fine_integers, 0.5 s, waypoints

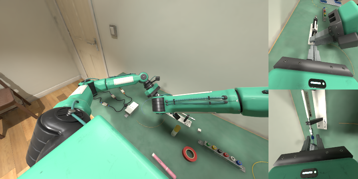R 550 131 63, 71 0 -70, -70 0 -71, 22. L 555 169 66, -2 -82 -57, -100 3 0, 1. Base. Camera 119 56 553, 57 47 -68, 63 -77 0
54951,13149,6282,-17591,17539,-7329,2199,55505,16908,6629,16189,-16640,8451,88,0,0,0

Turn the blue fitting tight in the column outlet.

55442,13202,6442,-22449,22457,557,2199,55506,16894,6624,16185,-16636,8453,465,5,1,-2
